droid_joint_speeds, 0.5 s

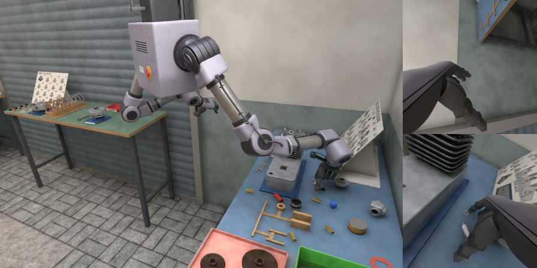R joints 16 27 68 55 -72 -44, 476 -411 19, -22 11 -97, 83 54 -13, 65, tips 15 -8 124, 25 101 126, 5 44 74, -11 40 66, -27 38 59. L joints -30 12 139 158 60 165, 344 282 169, 24 63 -74, -96 26 -8, 96, tips 15 12 123, 26 -105 124, 5 -106 125, -16 -106 122, -40 -102 103. Torso joints 541. Base. Camera -396 -986 707, 44 80 -42, 86 -50 -6

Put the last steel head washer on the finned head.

[-0.26, -0.03, 0.49, -0.30, 0.24, 0.62, 0.54, 0.000, 0.030, -0.010, -0.004, -0.031, -0.012, 0.000, 0.000, 0.000, 0.000, 0.000, 0.000, 0.000, 0.000, 0.000, 0.00, 0.00, 0.00, 0.00, 0.00, 0.00, 0.00, 0.000, 0.000, 0.000, 0.000, 0.000, 0.000, 0.000, 0.000, 0.000, 0.000, 0.000, 0.000, 0.000, 0.000, 0.000, 0.000, 0.000, 0.000, 0.000]
